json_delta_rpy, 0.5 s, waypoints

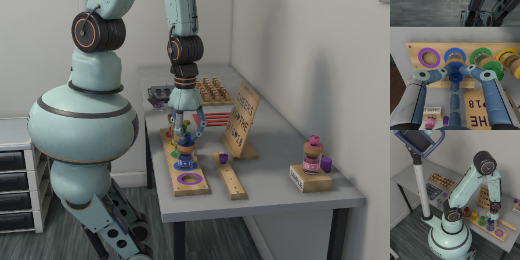R 206 -201 109, 0 0 -100, 51 86 0, 20, tips 0 -16 146, 15 9 145, -18 10 145. Base. Camera 37 -1360 594, 16 92 -37, 99 -17 1

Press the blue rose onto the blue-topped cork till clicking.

{"arm": {"position": {"x": 0.0, "y": 0.0, "z": -2.0}, "rotation": {"roll": -0.2, "pitch": -0.2, "yaw": 0.4}, "grip": 0.19, "thumb": {"thumb_x": 0.0, "thumb_y": -3.6, "thumb_z": 0.3}, "index": {"index_x": 2.4, "index_y": 2.0, "index_z": 0.2}, "middle": {"middle_x": -3.9, "middle_y": 2.5, "middle_z": 0.5}}, "base": {"forward": 0.0, "left": -0.1, "turn_left": 0.0}}
